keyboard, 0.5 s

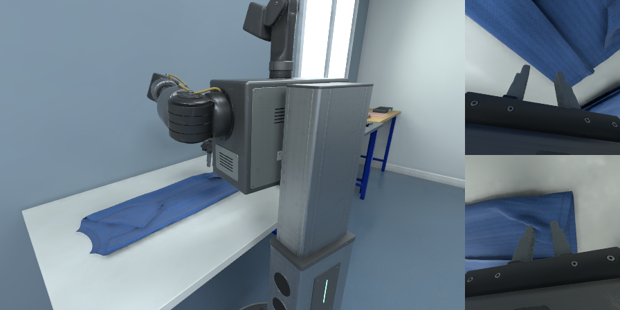R -114 456 1175, -13 98 -13, 69 18 70, 27. L -36 427 994, 5 100 2, 25 -4 97, 41. Base. Camera 531, 0 33 95, 100 1 0

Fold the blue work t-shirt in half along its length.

R> d3 f5 w8 k3 j3 z10 L> d28 f19 w29 e16 j2
